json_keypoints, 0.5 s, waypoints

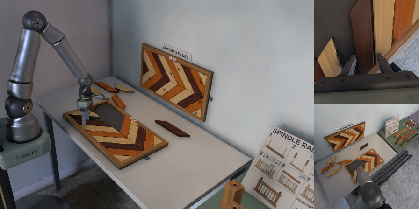R 340 -63 27, -13 -12 -98, -70 -69 18, 52. Base. Camera -310 -1264 888, 61 62 -49, 74 -67 6
{"arm": {"points": [355.1, -48.3, 145.1, 365.2, -38.1, 20.6, 314.4, -88.0, 33.5]}, "base": [0.0, 0.0, 0.000]}

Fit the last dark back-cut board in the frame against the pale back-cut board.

{"arm": {"points": [354.3, -51.3, 148.3, 365.2, -41.0, 23.9, 314.3, -90.8, 36.3]}, "base": [0.0, 0.1, 0.000]}
